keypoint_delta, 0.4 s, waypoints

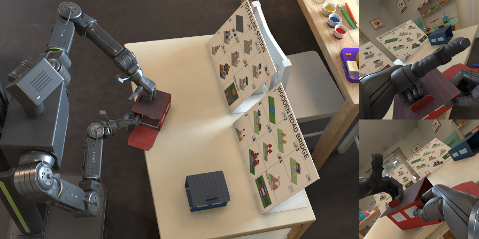R -67 1627 1110, 41 15 90, 91 -2 -41, 0, tips 12 36 104, 18 44 105, 5 44 105, -9 36 47, -18 35 43. L -28 1594 1138, 2 97 -24, -95 10 31, 18, tips 103 -1 27, 16 -31 92, 4 -33 91, -8 -31 88, -22 -36 83. Base. Camera 1680, 6 83 55, 100 -7 0

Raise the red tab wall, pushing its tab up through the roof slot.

R500501500501501500501501500t504536476i497481490m498479485r500499500l500500500 L506471498476499511482505502t500500500i501497504m500498505r500497503l505502499 B500500500
